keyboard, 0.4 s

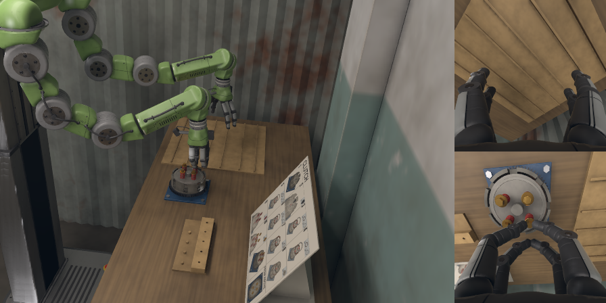R -29 873 1366, 9 100 -1, 15 0 99, 6, tips 18 -11 146, 18 11 146, -18 6 146, -18 -5 146. L 35 854 1700, 0 100 0, -64 0 77, 126, tips 18 76 146, 18 -76 146, -18 -71 147, -18 72 147. Base. Camera 975, 4 51 86, 100 -8 0

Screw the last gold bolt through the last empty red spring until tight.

R> a3 s9 e31 x6
